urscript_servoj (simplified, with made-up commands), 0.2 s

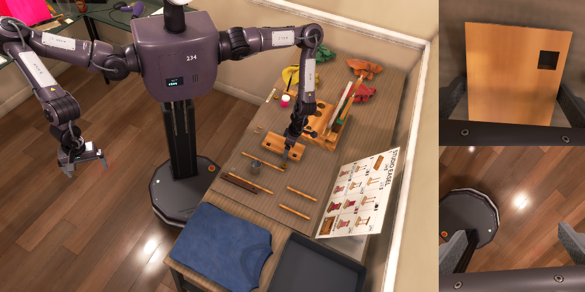R joints 12 118 -19 129 -67 17 125, 321 -400 1094, 0 0 -100, 0 -100 0, 110. L joints -22 92 -33 101 -35 -7 -38, 252 488 813, 0 0 -100, 70 -71 0, 110. Torso joints 835. Base. Camera 999 -154 2000, -57 21 -80, 30 95 3
right: servoj([0.2093, 2.0619, -0.3385, 2.2598, -1.1774, 0.3040, 2.1813])
right: rq_move(0)
left: servoj([-0.3837, 1.6110, -0.5710, 1.7633, -0.6146, -0.1224, -0.6645])
left: rq_move(0)
set_torso([0.835])
set_base([0.000, 0.000, 0.0000])

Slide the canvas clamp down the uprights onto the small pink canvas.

right: servoj([0.2079, 2.0613, -0.3372, 2.2592, -1.1778, 0.3036, 2.1815])
left: servoj([-0.3801, 1.5902, -0.5656, 1.7493, -0.6237, -0.1306, -0.6791])
set_base([0.000, 0.000, 0.0002])
